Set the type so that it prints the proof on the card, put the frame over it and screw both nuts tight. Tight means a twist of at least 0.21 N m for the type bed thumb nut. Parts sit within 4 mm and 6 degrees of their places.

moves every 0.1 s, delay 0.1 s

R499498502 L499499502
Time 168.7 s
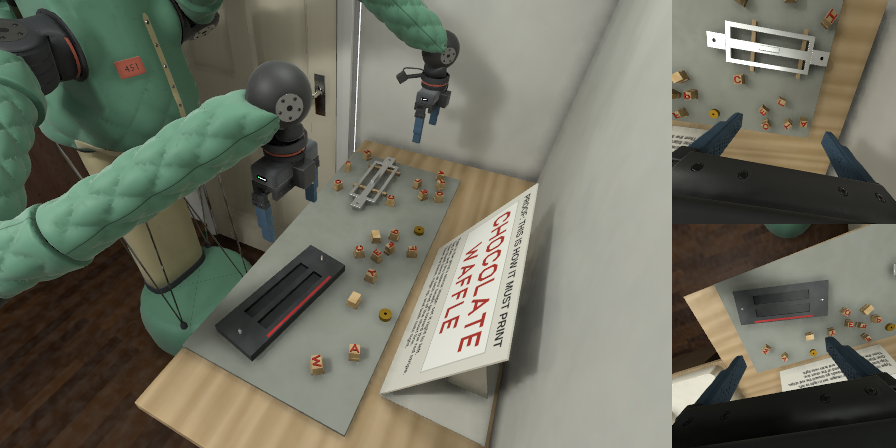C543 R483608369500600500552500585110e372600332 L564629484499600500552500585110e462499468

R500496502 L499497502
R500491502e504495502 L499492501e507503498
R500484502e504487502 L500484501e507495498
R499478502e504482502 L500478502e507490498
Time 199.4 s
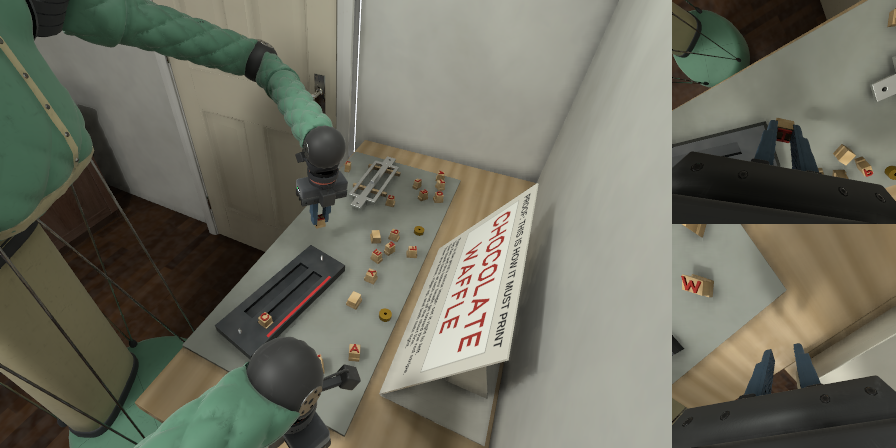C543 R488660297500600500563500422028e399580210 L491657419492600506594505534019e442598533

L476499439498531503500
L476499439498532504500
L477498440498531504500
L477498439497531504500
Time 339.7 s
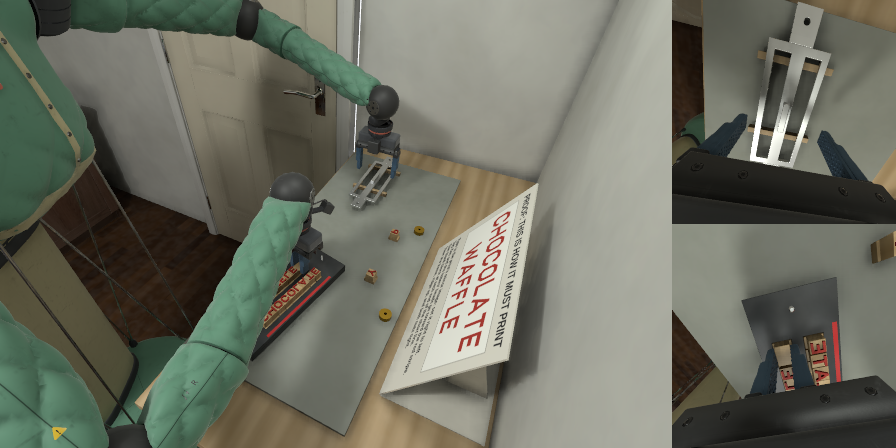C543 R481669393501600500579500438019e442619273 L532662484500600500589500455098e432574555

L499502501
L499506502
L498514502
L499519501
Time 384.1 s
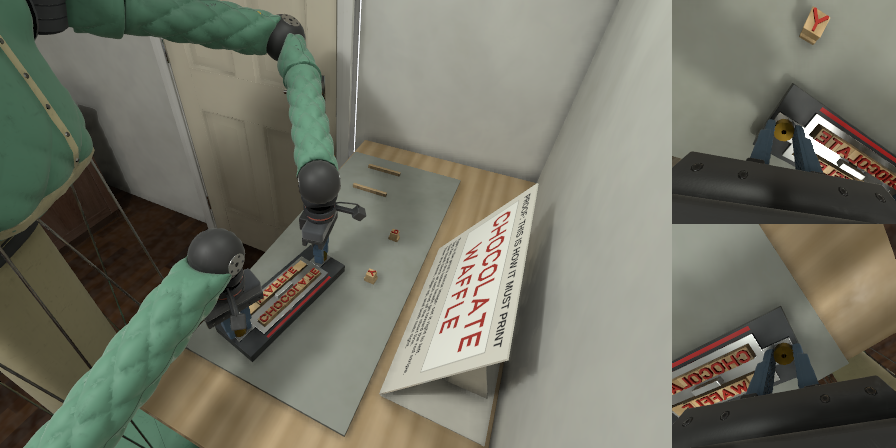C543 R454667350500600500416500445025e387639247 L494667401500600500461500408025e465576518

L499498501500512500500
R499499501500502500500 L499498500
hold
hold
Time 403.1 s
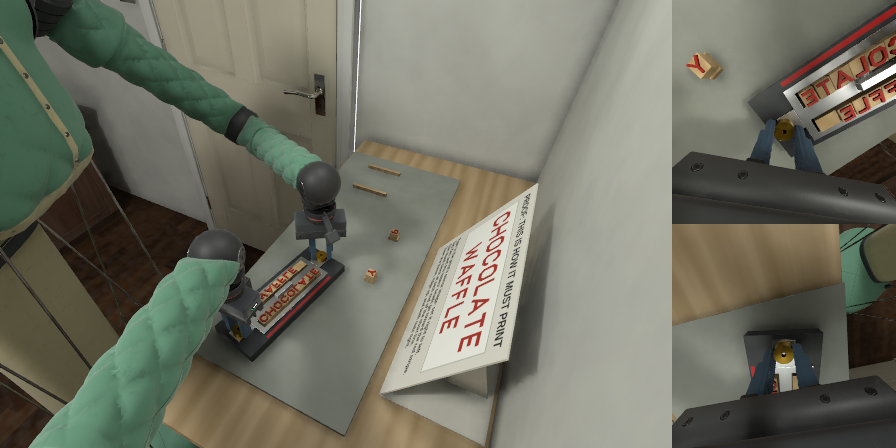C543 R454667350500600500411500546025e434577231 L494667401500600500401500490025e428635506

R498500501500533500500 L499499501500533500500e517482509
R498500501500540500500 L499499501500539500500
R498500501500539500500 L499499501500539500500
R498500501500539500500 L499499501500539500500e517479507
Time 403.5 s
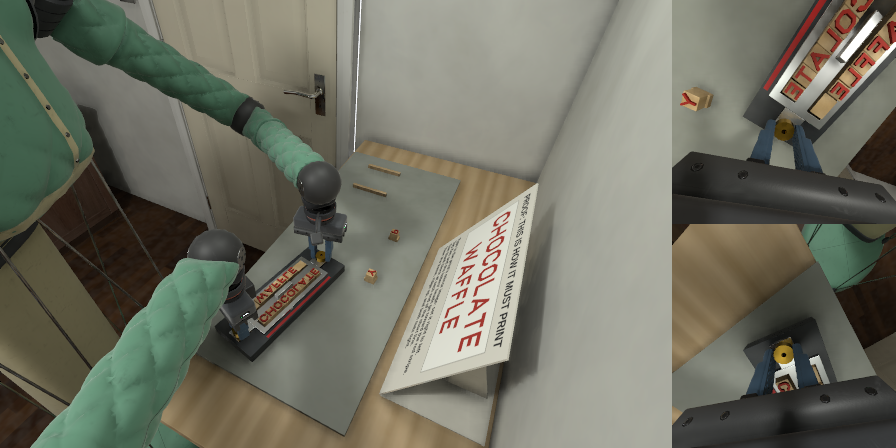C543 R454667350500600500440500580025e431581231 L494667401500600500406500534025e433630510

R498500501500540500500 L499499501500540499500
R498500501500540500500 L499499501500539499500
R498500501500540500500 L499499501500540500500
R498500502500539500500 L499499501500539500500
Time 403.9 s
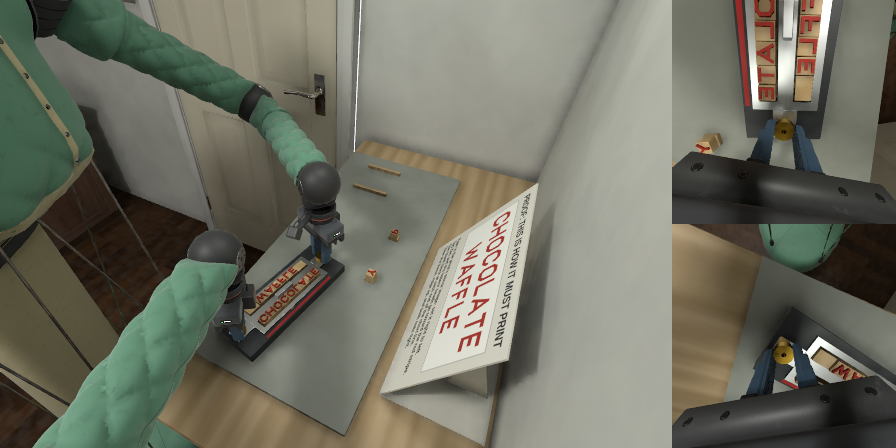C543 R454667350500600500487500599025e427587230 L494667401500600500435500576025e439621514

R498500502500540500500 L499499501500539500500e515481503
R498500502500540500500 L499499501500539500500
R498500502500539500500 L499499501500538500500
R498500502500539500500e494513503 L499499501500538500500
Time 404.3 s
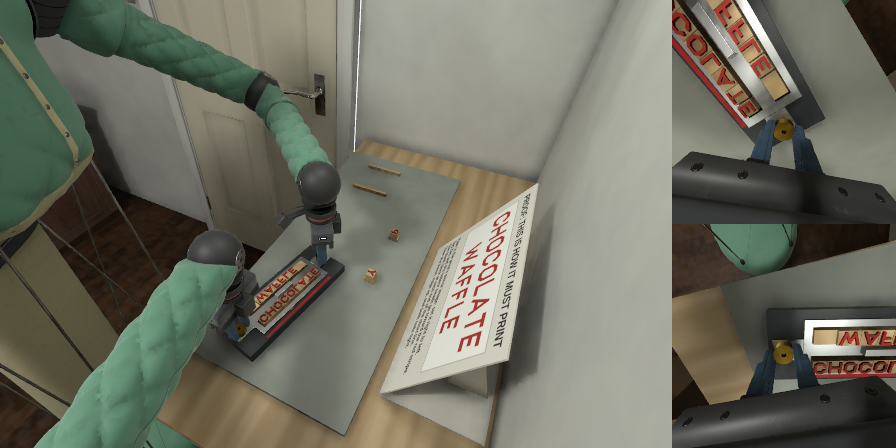C543 R454667350500600500544500590025e423593230 L494667401500600500488500599025e444614517

R498500502500540500500 L499499501500539500500
R498500502500540500500 L499499501500539500500
R498500502500540500500 L499499501500540500500e512483500
R498500502500539500500 L499499501500539500500
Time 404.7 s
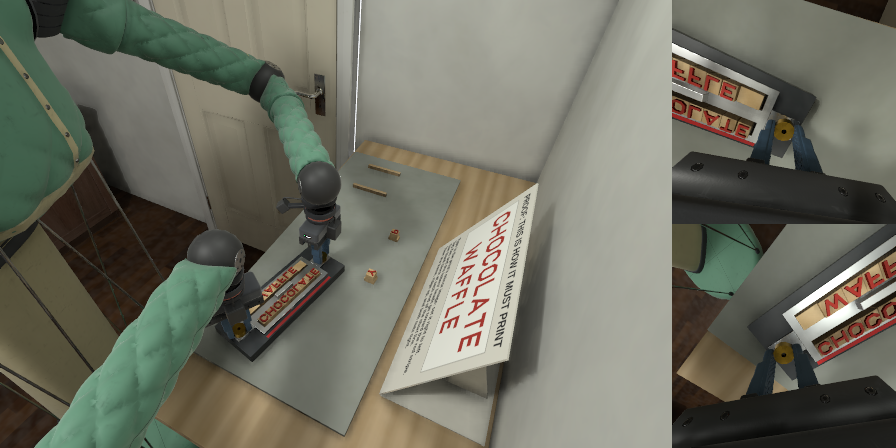C543 R454667350500600500590500545025e419599230 L494667401500600500551500586025e448607518

R499500502500540500500 L499499501500539500500
R499500502500539500500 L499499501500538500500
R499500502500538500500 L499499501500537500500
R499500502500529500500 L499499501500528500500e509488498
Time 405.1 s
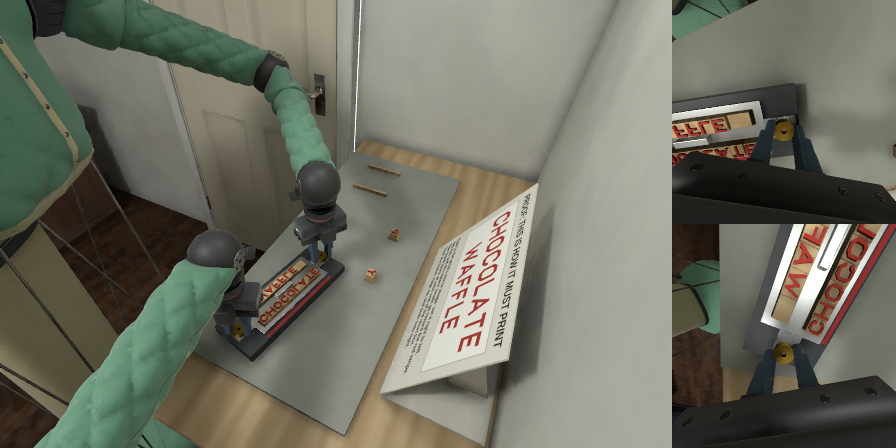C543 R454667350500600500599500488025e414605231 L494667400500600500590500544025e452600519

R499500502500518500500 L499499501500518500500
R499500502500514500500 L499499501500514500500
R499500502500514500500 L499499501500513500500
R499500502500513500500 L499499501500513500500
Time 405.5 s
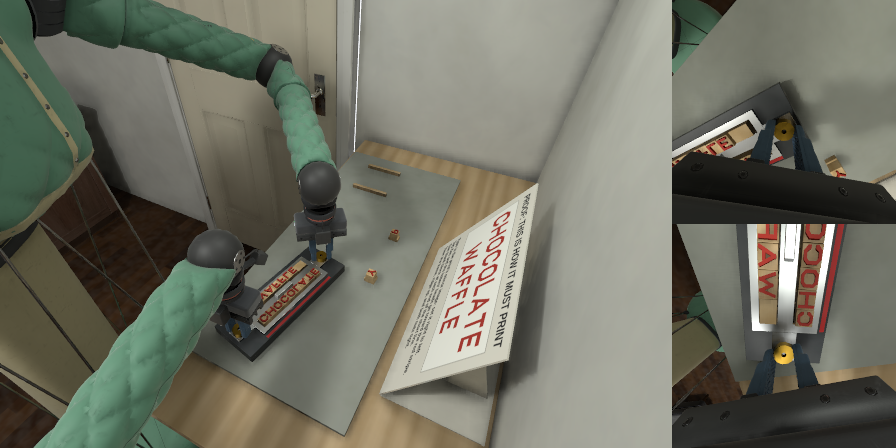C543 R454667350500600500592500461025e411609232 L494667400500600500599500517025e454596519

R499500502500515500500 L499499501500515500500
R499500502500524500500 L499499501500523500500
R499500502500532500500 L499499501500532500500
R499500502500528500500 L499499501500527500500
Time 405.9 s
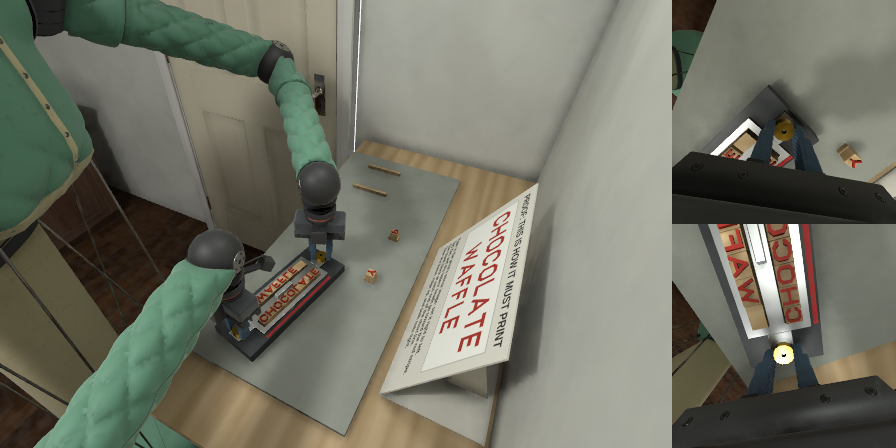C543 R454667350500600499576500435025e409612233 L494667400500600500599500487025e455594519

R499499501500487500500 L499499501500487500500
L499499501500477500500
hold
hold
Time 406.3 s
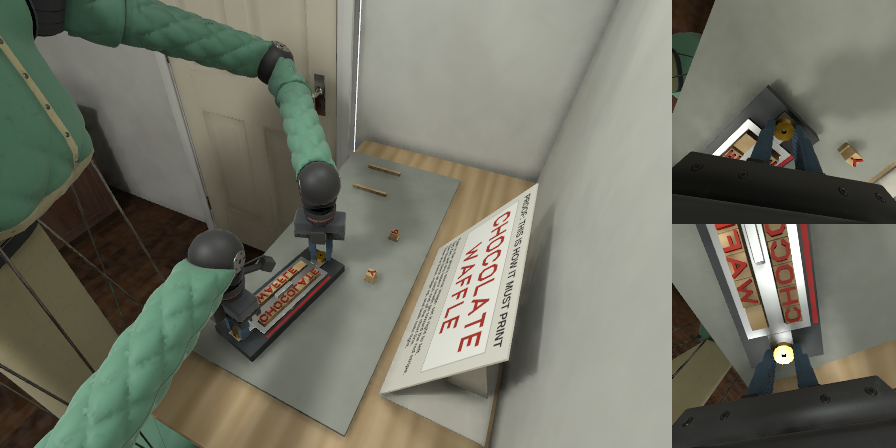C543 R454667350500600499579500439025e409612233 L494667401500600500600500491025e455594519

hold
R499499501500515500500
R499499501500530499500
R499499501500536499500
R499499501500500500500 L499499501500500500500
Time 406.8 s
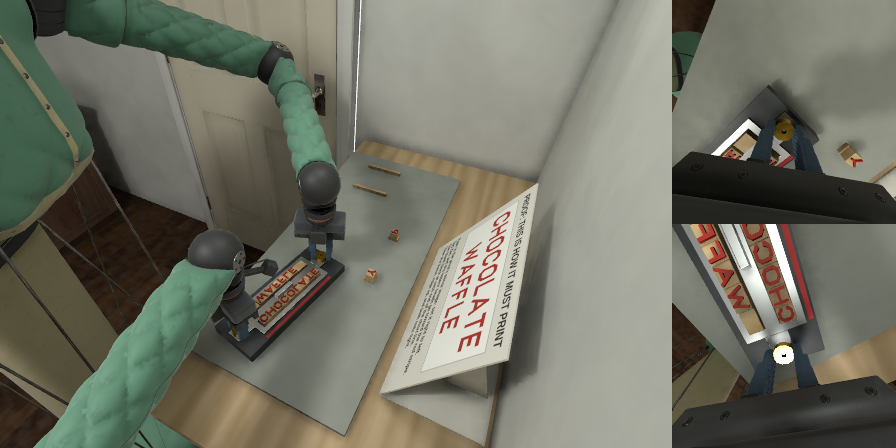C543 R454667350500600499565500424025e407615234 L494667401500600500600500492025e455594519

hold
hold
hold
hold
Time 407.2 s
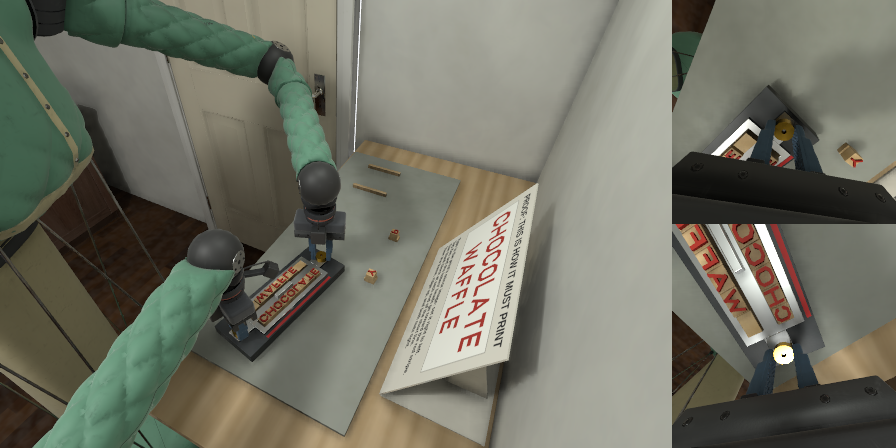C543 R454667350500600500564500424025e407615234 L494667401500600500600500492025e455594519

R499499501500500500500 L499499501500501500500
R499499501500506500500 L499499501500507500500
R499499501500513500500 L499499501500514500500
R499499501500517499500 L499499501499517500500
R499499501500517499500 L499499501499516500500
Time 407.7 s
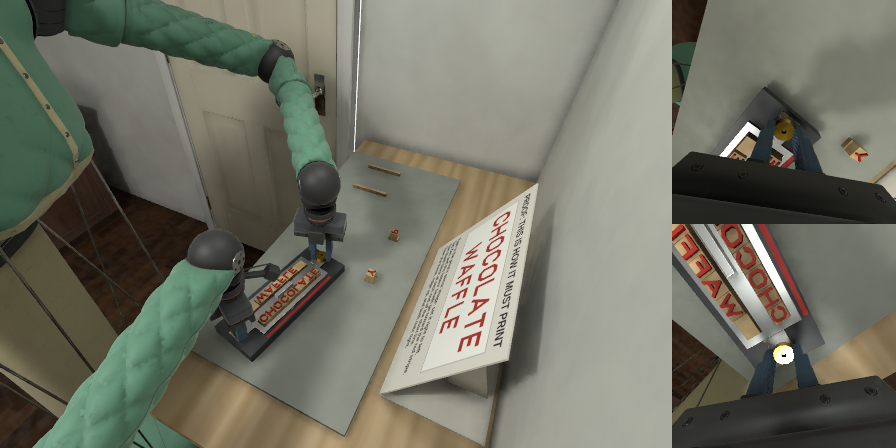C543 R454667350500600500558500418025e406616234 L494667401500600500598500482025e456593519

R499499501500511500500 L499499501500510500500
hold
hold
R499499501500501500514 L499499501500501500514
R499499501500501500513 L499499501500501500513
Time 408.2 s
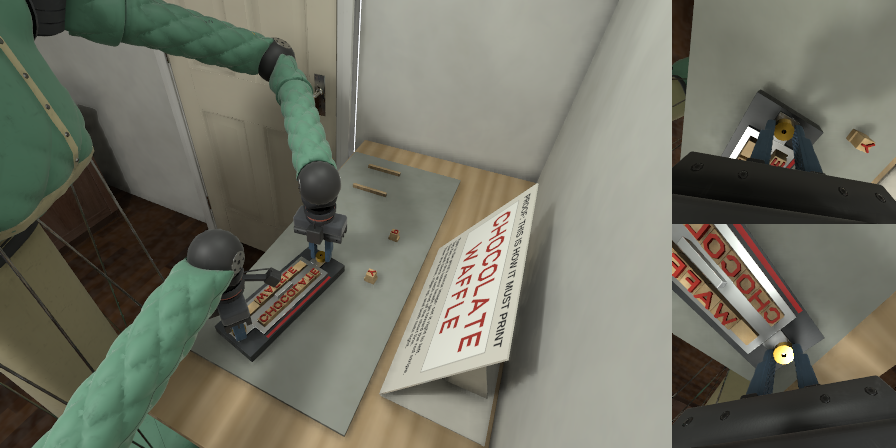C543 R454667350500600500545500411025e404618235 L494667401500600500595500468025e456592520

hold
hold
R499498500 L499498500
R499496500 L499496500
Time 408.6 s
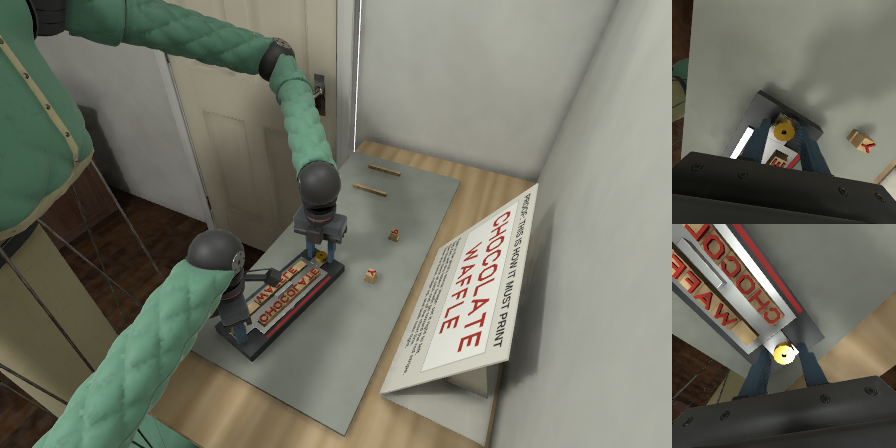C543 R454667350500600500545500410038e404618235 L494667401500600500595500468038e456592520

R499493500 L499492500
R499484501 L499484501
R499475501 L499475501
R499465501 L499465501
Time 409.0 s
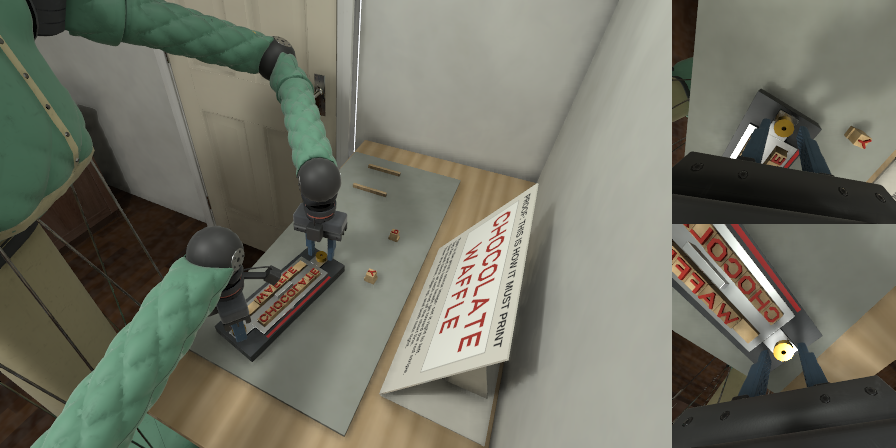C543 R454664350500600500544500410038e405617235 L494664400500600500595500468038e457591520

R499460500 L499459500
R499457500 L499457500e509480501
R499459501500500500500e521480498 L498460500
R499464501e524473496 L499463500
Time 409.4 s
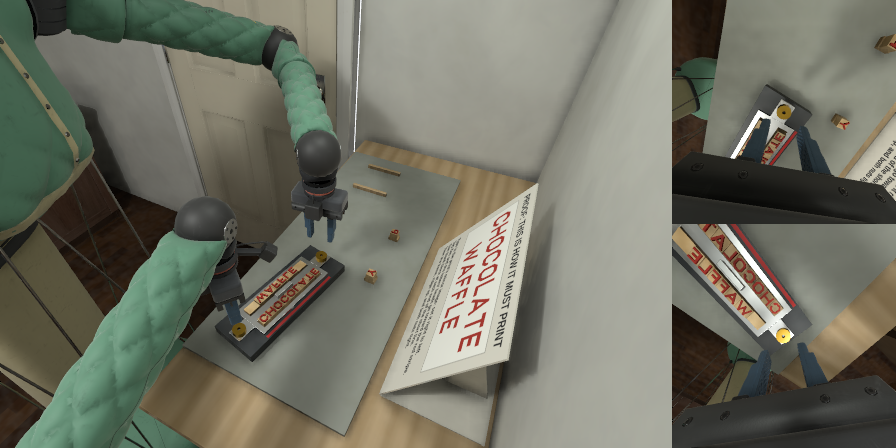C543 R454648350500600500544500410038e410613234 L494648401500600500595500468038e459584522

R499470500e519478497 L499469500
R499481501e513486499 L499481501
R499489501e509489499 L499489501
Re506493500
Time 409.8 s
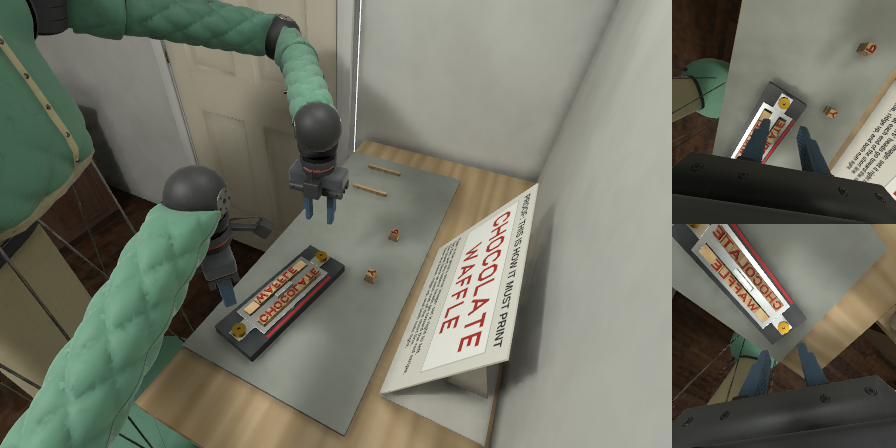C543 R454636350500600500544500410038e417604233 L494636400500600500595500468038e461578522

hold
hold
hold
hold
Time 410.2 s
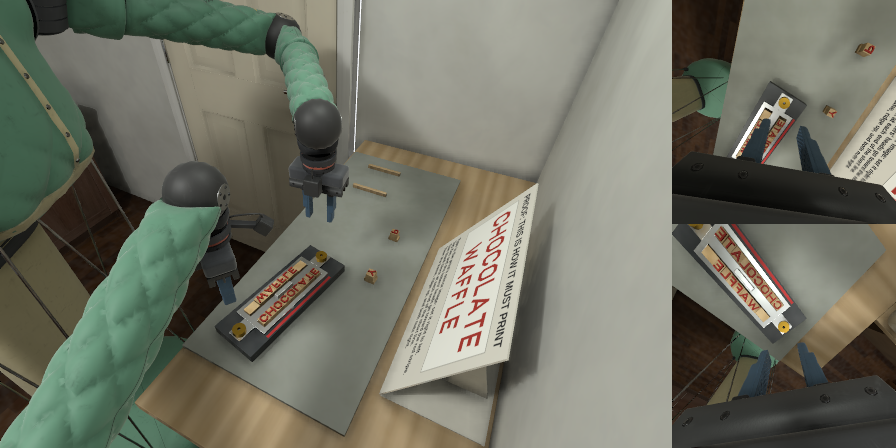C543 R454635350500600500544500410038e418602232 L494635401500600500595500468038e461577522

hold
hold
hold
hold
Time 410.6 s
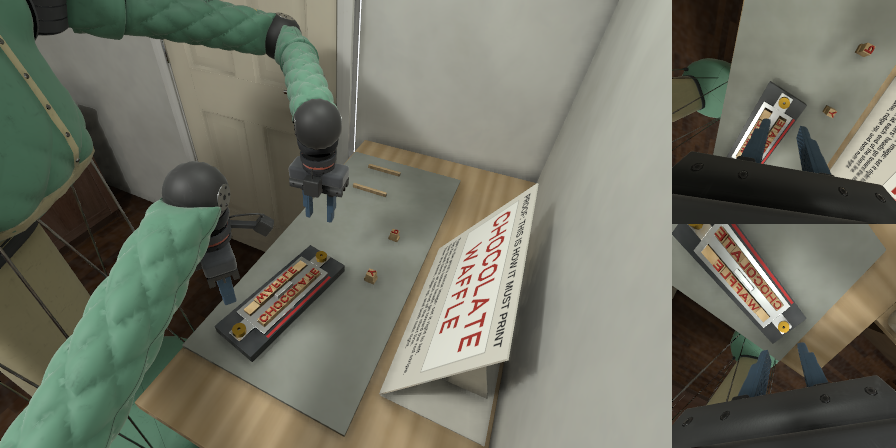C543 R454635350500600500544500410038e418602232 L494635401500600500595500468038e461577522

hold
hold
hold
hold
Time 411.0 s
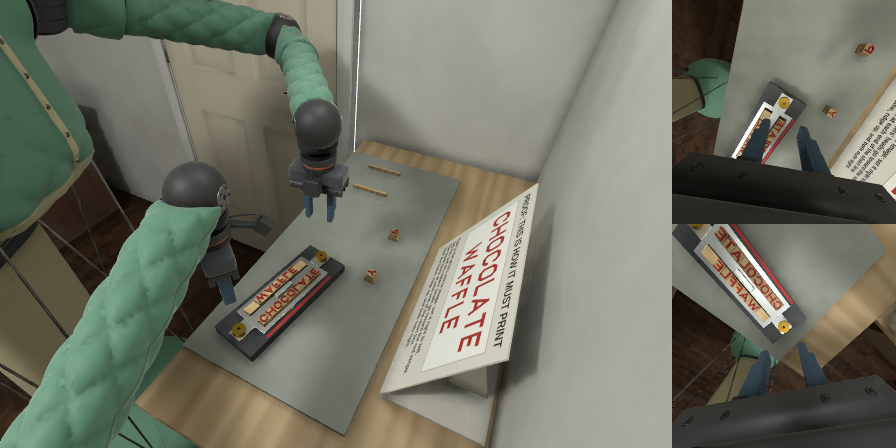C543 R454635350500600500544500410038e418602232 L494635401500600500595500468038e461578522

done
